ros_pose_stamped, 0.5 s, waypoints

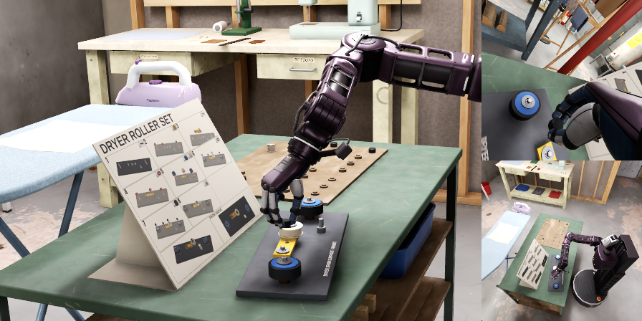R 506 133 110, -1 -1 -100, 83 56 -1, 13, tips 12 23 104, 20 48 105, 5 49 105, -9 36 47, -18 35 43. Base. Camera 338 1494 609, 17 -95 -27, -99 -16 -5
pose: {position: {x: 0.5065, y: 0.1333, z: 0.1102}, orientation: {x: -0.470, y: -0.883, z: 0.005, w: 0.001}}
gripper: {position: 0.0129}
thumb: {thumb_x: 0.0122, thumb_y: 0.0232, thumb_z: 0.1045}
index: {index_x: 0.0198, index_y: 0.0481, index_z: 0.1051}
middle: {middle_x: 0.0052, middle_y: 0.0492, middle_z: 0.1050}
ring: {ring_x: -0.0087, ring_y: 0.0358, ring_z: 0.0470}
little: {little_x: -0.0183, little_y: 0.0350, little_z: 0.0425}
base: {forward: 0.0000, left: 0.0000, turn_left: 0.000}

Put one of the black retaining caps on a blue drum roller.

pose: {position: {x: 0.5021, y: 0.1923, z: 0.0960}, orientation: {x: -0.421, y: -0.907, z: 0.003, w: 0.000}}
gripper: {position: 0.0004}
thumb: {thumb_x: 0.0132, thumb_y: 0.0347, thumb_z: 0.1015}
index: {index_x: 0.0187, index_y: 0.0428, index_z: 0.1033}
middle: {middle_x: 0.0049, middle_y: 0.0438, middle_z: 0.1027}
ring: {ring_x: -0.0090, ring_y: 0.0352, ring_z: 0.0468}
little: {little_x: -0.0179, little_y: 0.0345, little_z: 0.0428}
base: {forward: 0.0000, left: -0.0001, turn_left: 0.000}
